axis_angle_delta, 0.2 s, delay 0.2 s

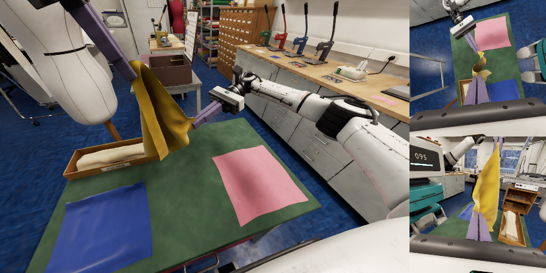R 497 -100 1025, -36 89 -27, 93 36 -3, 2. L 487 39 1200, 12 -30 -95, -99 0 -12, 2. Base. Head -17 43. Camera 149 -25 1298, 70 -22 -68, -30 -95 0

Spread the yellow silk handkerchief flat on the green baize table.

right position: -1.0 -2.2 2.0; rotation: -0.94 -0.23 -0.24 14.0; gripper: 0.0
left position: -1.2 0.9 -1.4; rotation: -0.18 0.94 -0.30 1.5; gripper: 0.0
base: 0.0 0.0 0.0
